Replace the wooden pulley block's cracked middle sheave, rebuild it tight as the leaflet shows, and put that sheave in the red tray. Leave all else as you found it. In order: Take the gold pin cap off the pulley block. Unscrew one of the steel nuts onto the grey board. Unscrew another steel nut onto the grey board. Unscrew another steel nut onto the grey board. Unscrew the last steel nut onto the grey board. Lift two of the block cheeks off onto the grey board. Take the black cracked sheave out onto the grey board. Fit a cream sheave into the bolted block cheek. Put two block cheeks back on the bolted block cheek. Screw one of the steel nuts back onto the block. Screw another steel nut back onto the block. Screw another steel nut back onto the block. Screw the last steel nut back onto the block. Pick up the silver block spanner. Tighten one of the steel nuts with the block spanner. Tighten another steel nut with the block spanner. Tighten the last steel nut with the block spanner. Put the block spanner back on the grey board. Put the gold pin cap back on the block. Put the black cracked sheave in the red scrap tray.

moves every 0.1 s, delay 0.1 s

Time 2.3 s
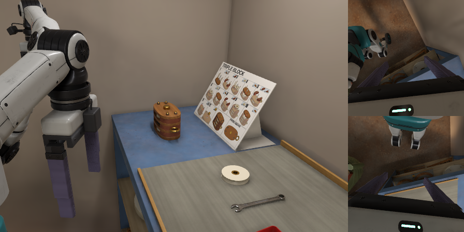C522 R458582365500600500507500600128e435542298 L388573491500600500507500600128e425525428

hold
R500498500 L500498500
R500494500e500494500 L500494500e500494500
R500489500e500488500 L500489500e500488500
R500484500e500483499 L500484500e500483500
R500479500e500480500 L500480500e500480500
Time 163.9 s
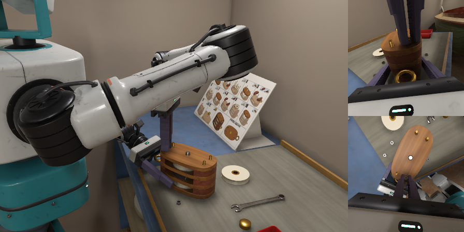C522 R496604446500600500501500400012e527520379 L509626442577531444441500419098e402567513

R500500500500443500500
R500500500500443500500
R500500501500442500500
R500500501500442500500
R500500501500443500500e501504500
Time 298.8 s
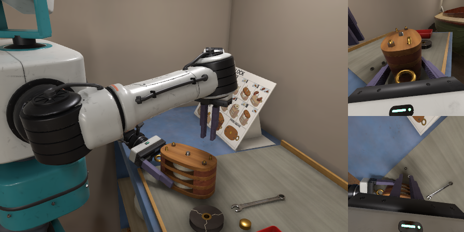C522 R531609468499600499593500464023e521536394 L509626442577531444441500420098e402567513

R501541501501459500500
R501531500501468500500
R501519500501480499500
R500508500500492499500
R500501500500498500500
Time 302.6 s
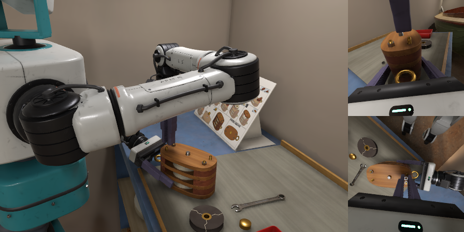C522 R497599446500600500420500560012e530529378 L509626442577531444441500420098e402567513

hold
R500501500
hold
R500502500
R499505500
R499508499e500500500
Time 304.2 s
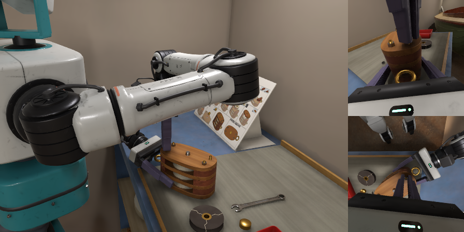C522 R496603446500600500513500599012e529528379 L509626442577531444441500420098e402567513

R500502499500556500500
R500502499500556500500
R500502499500556500500e499494500
R500502499500556500500
R500502499500555500500
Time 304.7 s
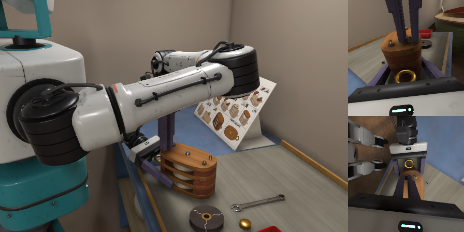C522 R496603446500600500588500547012e529525379 L509626442577531444441500419098e402567513

R500502499500555501500
R500502499500556501500e498492500
R500502499500556500500
R500502499499556500500
R500502499499556500500
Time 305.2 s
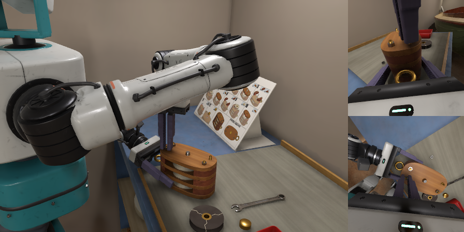C522 R496603446500600500585500447012e528522379 L509626442577531444441500420098e402567513

R500502499500555500500
R499502499500555500500
R499502499500556501500e496490501
R499502499500556501500
R499502499499555500500
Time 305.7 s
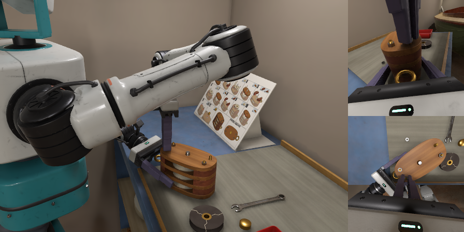C522 R496603446500600501497501400012e526517379 L509626442577531444441500420098e402567513

R499502500499552500500
R499502500500533501500
hold
hold
hold
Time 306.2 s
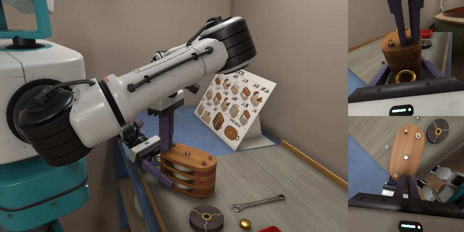C522 R496603446500600500450501413012e525515379 L509626442576531443440500420098e402567513

R500502500500500500514
R500502500500500500510
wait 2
R500501500
hold
R500499500500487500500
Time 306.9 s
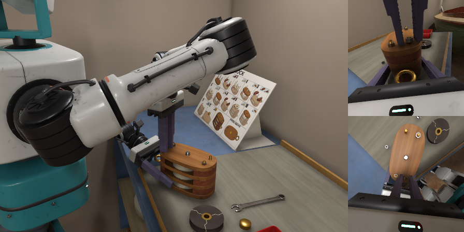C522 R496604445500600500450500413022e525515379 L509626442577531444441500420098e402567513

R500499500500464500500
R500500500500448500500
R500501500500444500500
R500501500500443500500
R500500500500442500500e502506500
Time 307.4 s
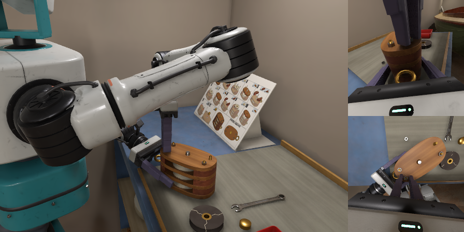C522 R496604445500600500537500407022e527520379 L509626442577531444441500420098e402567513

R500500500500442500500
R500500500500443500500
R501500500500443500500
R501500501500443500500
R500500500500443500500
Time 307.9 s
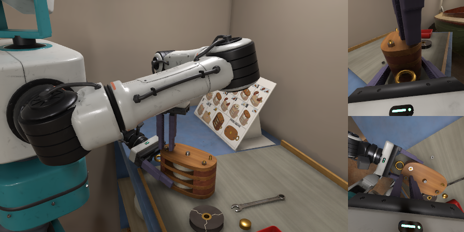C522 R496603445500600500599500490022e528524379 L509626442577531444441500420098e402567513

R500500500500442500500
R500500500500442500500e501502499
R500500500500443500500
R500500500500443500500
R500500500500443500500
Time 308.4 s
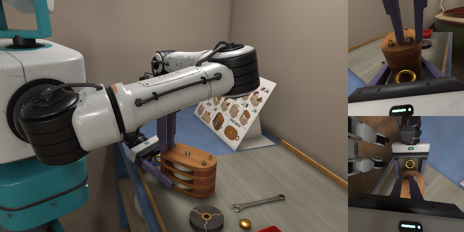C522 R496603445500600500555500584022e529527378 L509626442577531444441500420098e402567513

R500500500500443500500
R500500500500442500500
R500500500500442500500
R500501500500443500500
R500500500500443500500e500500500
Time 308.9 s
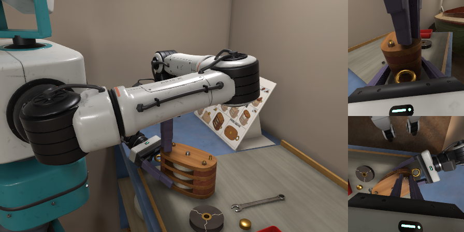C522 R496603445500600500451500587022e530531378 L509626442577531444441500420098e402567513

R500500500500442500500
R500500500500442500500
R500500500500443500500
R501500500500456499500
R501500500500479499500
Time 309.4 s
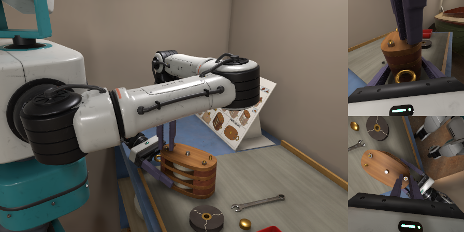C522 R496603445500600500400500505022e530532378 L509626442577531444441500420098e402567513

hold
hold
R500500500500500500478
hold
hold
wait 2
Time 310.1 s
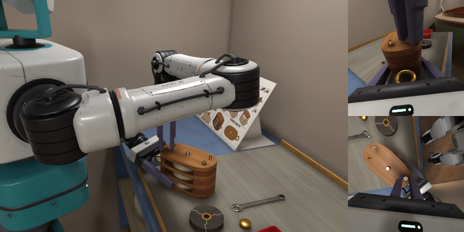C522 R496603445500600500400500500014e530532378 L509626442577531444441500420098e402567513

hold
R500500500500504500500
R500501500500524500500
R500501500500546500500
R500501500500556500500e499493500
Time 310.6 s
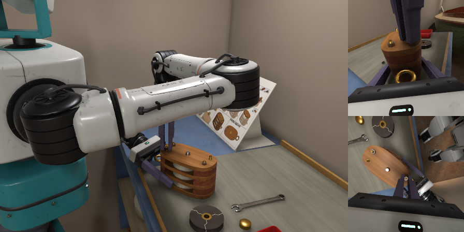C522 R496603445500600500403500525012e530532378 L509626442577531444441500420098e402567513

R500501500500557500500
R500501500500557500500
R500501500500558501500
R501501500500558501500
R501501500500557500500
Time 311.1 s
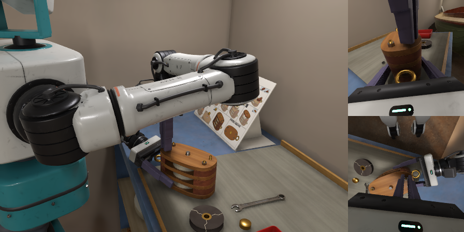C522 R496603446500600500477500597012e529529378 L509626442577531444441500419098e402567513

R501501500500557500500e499493500
R501501499500557500500
R501501499500558500500
R500501499500558500500
R500501499499557500500
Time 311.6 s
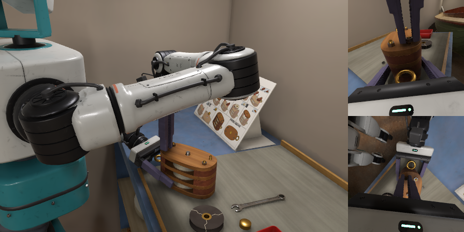C522 R496603446500600500576500565012e529526378 L509626442577531444441500419098e402567513

R500501499499557500500e498492500
R500501499500557500500
R500501499500557500500
R500501499499558500500
R499501499499558500500
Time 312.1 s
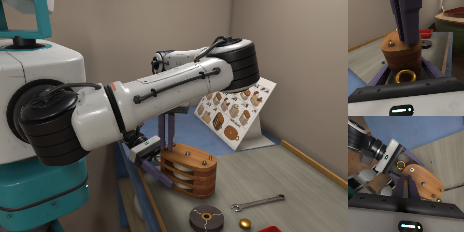C522 R496603446500600500593500463012e528523379 L509626442577531444441500419098e402567513

R499501499500557500500e497489500
R499501499500557500500
R499501499500557501500
R499501499500557501500
R499501499500557500500
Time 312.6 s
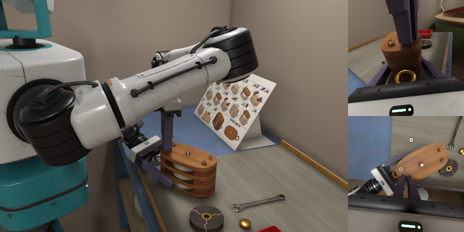C522 R496603446500600500510500400012e526518379 L509626442577531444441500419098e402567513

R499501500500553500500
R499501500500533501500
R499501500500512501500
hold
hold
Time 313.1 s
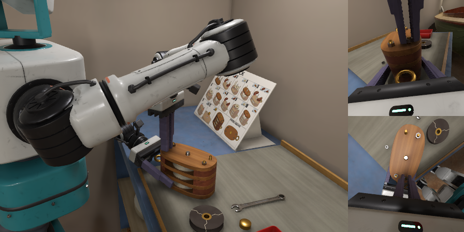C522 R496603445500600500449500414012e525516379 L509626442577531444441500420098e402567513

R499501500500499500514
R499501500500499500510
hold
hold
hold
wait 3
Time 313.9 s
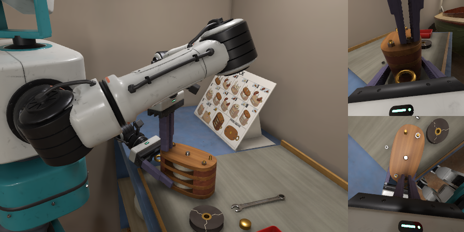C522 R496603445500600500450500414016e525516379 L509626442577531444441500420098e402567513

R500500501500496500500
R500499501500476500500
R500499500500454500500
R501500500500444500500e503507499
R501501500500443500500
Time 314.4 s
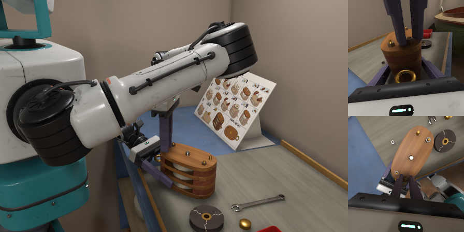C522 R496603445500600500494500400022e526518379 L509626442577531443440500420098e402567513

R500500501500443500500
R500500500500442500500
R500500500500442500500
R500500500500443500500
R501500500500443500500
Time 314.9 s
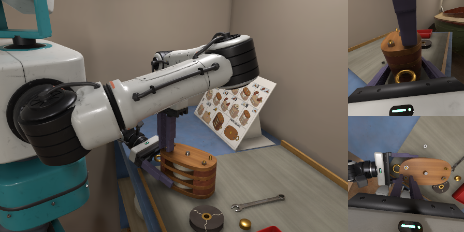C522 R496604445500600500586500449022e528523379 L509626442577531444441500420098e402567513

R501501500500443500500e501504500
R500500501500443500500
R500500500500442500500
R500500500500442500500
R500500500500443500500
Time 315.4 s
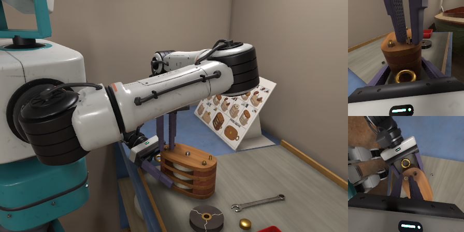C522 R496604445500600500585500553022e529527379 L509626442577531444441500420098e402567513

R500500500500443500500
R500501500500443500500
R500500500500442500500e500503501
R500500500499442500500
R500500500500443500500
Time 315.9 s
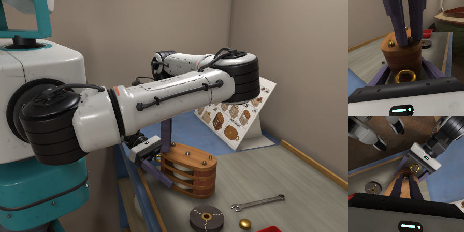C522 R496603445500600500492500600022e529529378 L509626442577531444441500420098e402567513

R500501500500443500500
R500500500500443500500
R500500500500443500500e500500500
R501500500500442500500
R500500500500446500500
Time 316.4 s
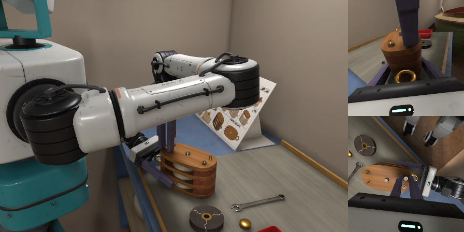C522 R496603445500600500408500540022e530531378 L509626442577531444441500420098e402567513

R500501500500467500500
R500500500500489499500
hold
R500500500500500500500
hold
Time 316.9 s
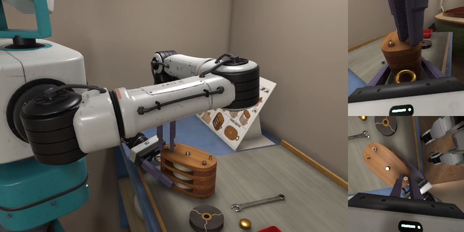C522 R496603445500600500400500500022e530532378 L509626442577531444441500420098e402567513

hold
R500500500500500500478
hold
hold
hold
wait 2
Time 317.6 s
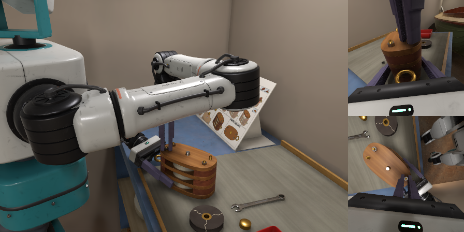C522 R496604445500600500400500500012e530532378 L509626442577531444441500420098e402567513

R500500500500504500500
R500500501500524500500
R500500500500546500500
R500500500500556500500
R500500500500557500500
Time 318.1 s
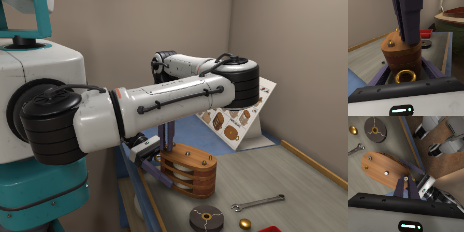C522 R496604445500600500416500555012e530532378 L509626442577531444441500420098e402567513

R500500500500557500500e499494500
R500500500500557500500
R501500500500558500500
R501500500500558500500
R501500500500557500500e499493500
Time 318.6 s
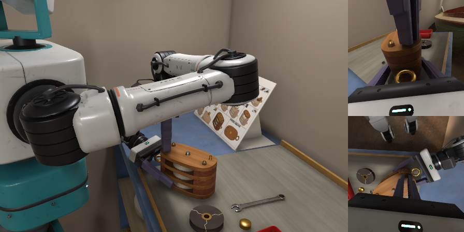C522 R496604446500600500499500600012e529529379 L509626442577531444441500419098e402567513

R501500499500557500500
R501500499500558500500
R500500499500558500500
R500500499500557500500
R500500499500557500500e498492500
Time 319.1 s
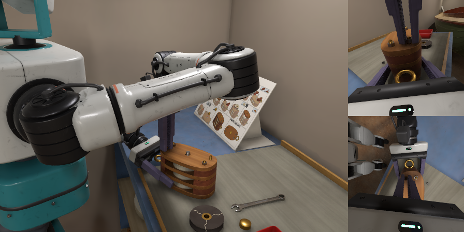C522 R496604446500600500588500547012e529526379 L509626442577531444441500419098e402567513

R500500499500558500500
R500500498500558500500
R499500498500557500500
R499500499499557500500
R499500499499557501500e497490501
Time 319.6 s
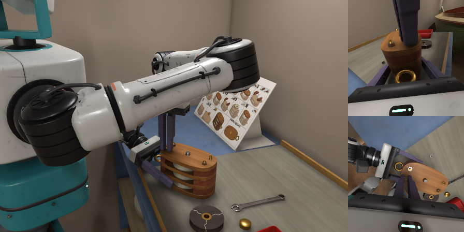C522 R496604446500600500583500444012e528523379 L509626442577531444441500419098e402568513

R499500499500557501500
R499500499500557500500
R498500499500558500500
R498500499500558500500
R498500500500553501500
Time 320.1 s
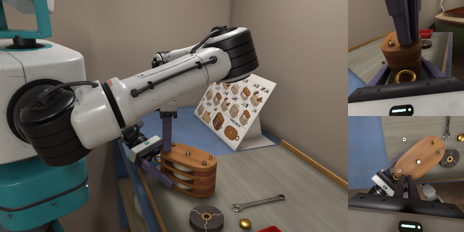C522 R496604445500600500477500403012e526517379 L509626442577531444441500419098e402567513

R498500500500533501500
hold
hold
hold
R499500500500500500514
R499500500500500500510
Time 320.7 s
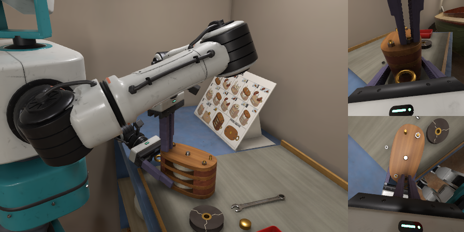C522 R496604445500600500449500414012e526516379 L509626442577531444441500419098e402567513

hold
R499500500500499501500
hold
hold
R500500500500487500500
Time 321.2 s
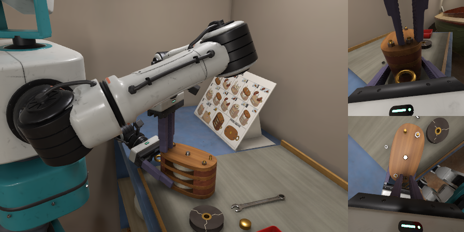C522 R496604445500600500450500414022e526516379 L509626442577531444441500419098e402567513

R500500500500464500500
R500500500500448500500e502507501
R500500501500443500500
R500500501500442500500
R501501500500442500500
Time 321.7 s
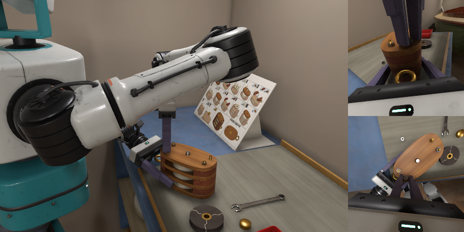C522 R496604446500600500537500407022e527520379 L509626442577531444441500420098e402567513

R500500500500443500500
R500500500500443500500e502505499
R500500500500443500500
R500501500500443500500
R500500500501442500500
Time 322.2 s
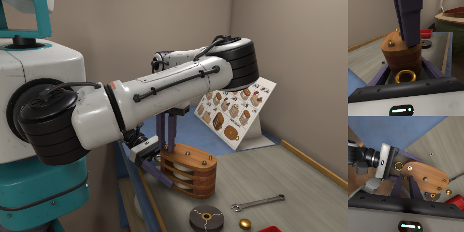C522 R496604445500600499598500479022e528525379 L509626442577531444441500420098e402567513

R500500500500442500500
R500500500500443500500
R500500501500443500500e501503499
R501501499500442500500
R500500500500442500500
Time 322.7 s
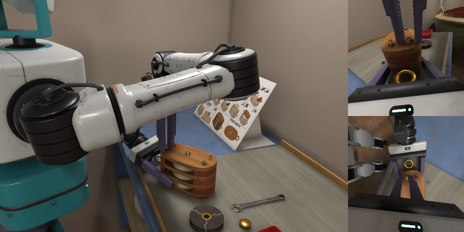C522 R496604445500600500555500584022e529528378 L509626442577531444441500420098e402567513

R500500500500443500500
R500500500500443500500
R500500500499443500500
R500500500499443500500e500502501
R500500501500442500500
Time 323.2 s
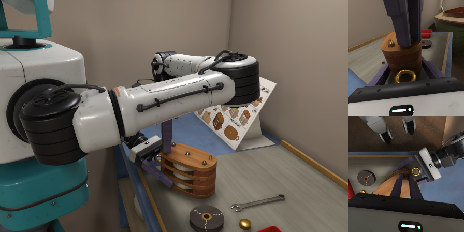C522 R496604445500600500461500592022e530531378 L509626442577531444441500420098e402567513

R500500500500442500500
R500501500500443500500
R500501500500443500500
R500500500500456500500
R500500500500479500500
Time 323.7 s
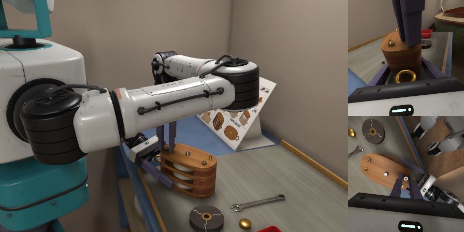C522 R496604445500600500401500511022e530533378 L509626442577531444441500420098e402567513

hold
R500500500500499500500
hold
hold
R500500500500501500478
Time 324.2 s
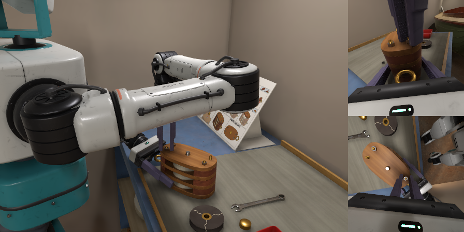C522 R496604445500600500400500500022e530533378 L509626442577531444441500420098e402567513

hold
hold
hold
hold
hold
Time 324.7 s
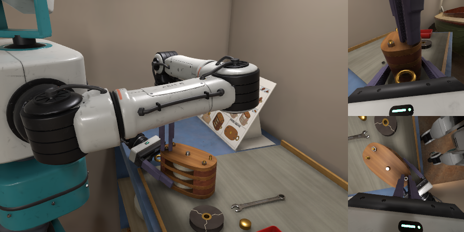C522 R496604445500600500400500500012e530533378 L509626442577531444441500420098e402567513

R500500500500513500500e499496501
R500500500500536500500
R500500500500552500500
R500500500500556500500
R500500500500557500500
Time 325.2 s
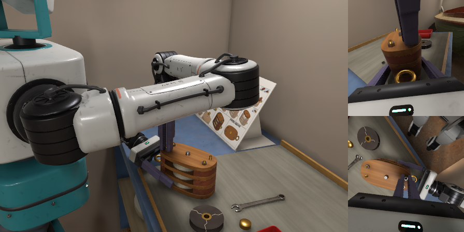C522 R496604445500600500423500563012e530532378 L509626442577531444441500419098e402567513

R500500500500558500500e499493500
R500500500500558500500
R500500500500557500500
R500500500500557500500
R500500499500557500500
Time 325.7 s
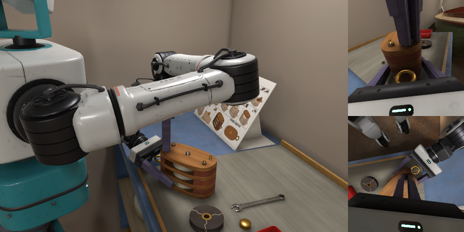C522 R496604446500600500520500598012e529529379 L509626442577531444441500419098e402567513

R500500499500557500500e499494500
R500500499500558500500
R500500499500558500500
R500500499500557500500e498491500
R500500499500557500500
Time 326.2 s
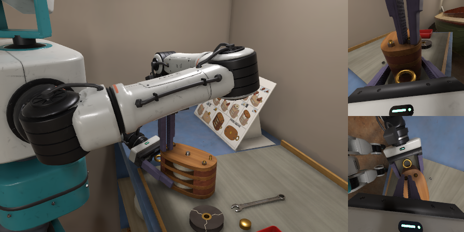C522 R496604446500600500599500517012e529526379 L509626442577531444441500419098e402567513

R500500499500557500500
R500500499500558500500
R499500499500558500500
R499500499500557501500
R499500499500557501500e497491501
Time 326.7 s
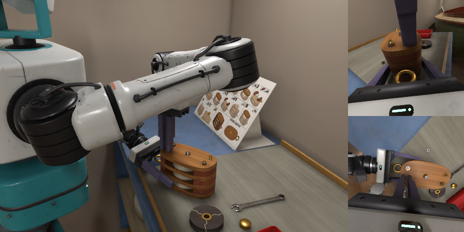C522 R496604446500600500569500427012e528523379 L509626442577531444441500419098e402567513

R499500499500557501500
R499500499500557500500
R499500499500558500500
R499500500500558501500
R499500500500544501500
